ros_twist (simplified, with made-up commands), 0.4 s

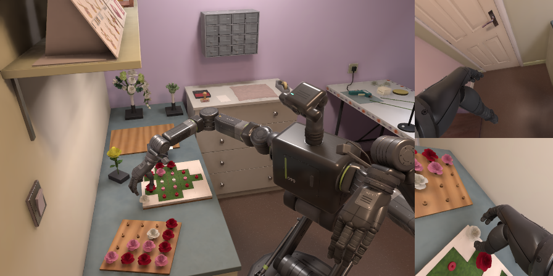R 486 -552 90, 0 0 -100, 98 -20 0, 52, tips 15 13 125, 24 80 126, 6 81 126, -10 41 66, -21 39 60. L 455 330 419, 0 0 -100, -100 0 0, 96, tips 15 12 123, 21 -106 124, 4 -106 125, -13 -107 122, -28 -104 102. Base. Camera 1027 518 973, -58 -66 -48, -75 67 -3

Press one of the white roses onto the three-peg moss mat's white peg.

right_twist: {linear: {x: 0.001, y: 0.000, z: -0.010}, angular: {x: -0.01, y: -0.01, z: -0.02}}
right_gripper: {position: 0.052}
right_thumb: {thumb_x: 0.000, thumb_y: -0.002, thumb_z: 0.000}
right_index: {index_x: 0.000, index_y: 0.000, index_z: 0.000}
right_middle: {middle_x: 0.000, middle_y: 0.000, middle_z: 0.000}
right_ring: {ring_x: 0.000, ring_y: 0.000, ring_z: 0.000}
right_little: {little_x: 0.000, little_y: 0.000, little_z: 0.000}
left_twist: {linear: {x: -0.001, y: 0.000, z: 0.001}, angular: {x: 0.00, y: 0.00, z: 0.00}}
left_gripper: {position: 0.096}
left_thumb: {thumb_x: 0.000, thumb_y: 0.000, thumb_z: 0.000}
left_index: {index_x: 0.000, index_y: 0.000, index_z: 0.000}
left_middle: {middle_x: 0.000, middle_y: 0.000, middle_z: 0.000}
left_ring: {ring_x: 0.000, ring_y: 0.000, ring_z: 0.000}
left_little: {little_x: 0.000, little_y: 0.000, little_z: 0.000}
cmd_vel: {linear: {x: 0.000, y: 0.000}, angular: {z: 0.000}}
